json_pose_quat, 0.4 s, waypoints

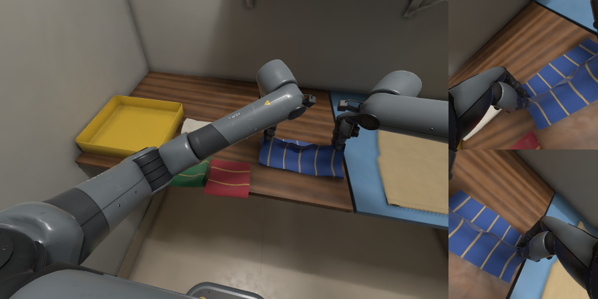R 594 -247 77, -31 1 -95, 95 0 -31, 0, tips 17 38 125, 24 52 125, 6 52 126, -14 43 56. L 593 -39 74, -32 -2 -95, -95 0 32, 0, tips 16 -39 124, 24 -51 125, 6 -47 125, -14 -43 56. Base. Head 11 50. Camera 125 15 546, 62 13 -77, 20 -98 0
{"right": {"position": [0.594, -0.247, 0.077], "rotation": [0.112, -0.698, -0.699, 0.107], "gripper": 0.000, "thumb": [0.017, 0.038, 0.125], "index": [0.024, 0.052, 0.125], "middle": [0.006, 0.052, 0.126], "ring": [-0.014, 0.043, 0.056]}, "left": {"position": [0.593, -0.039, 0.074], "rotation": [0.125, 0.697, -0.697, -0.107], "gripper": 0.000, "thumb": [0.016, -0.039, 0.124], "index": [0.024, -0.051, 0.125], "middle": [0.006, -0.047, 0.125], "ring": [-0.014, -0.043, 0.056]}, "base": [0.000, 0.000, 0.000], "head": [0.199, 0.881]}

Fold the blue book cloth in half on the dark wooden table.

{"right": {"position": [0.621, -0.246, 0.050], "rotation": [0.142, -0.694, -0.692, 0.138], "thumb": [0.020, 0.063, 0.115], "index": [0.023, 0.039, 0.120], "middle": [0.006, 0.040, 0.119], "ring": [-0.013, 0.042, 0.057]}, "left": {"position": [0.618, -0.041, 0.047], "rotation": [0.155, 0.692, -0.692, -0.134], "thumb": [0.019, -0.062, 0.116], "index": [0.023, -0.039, 0.121], "middle": [0.006, -0.038, 0.120], "ring": [-0.013, -0.042, 0.057]}, "base": [0.000, 0.000, -0.001]}
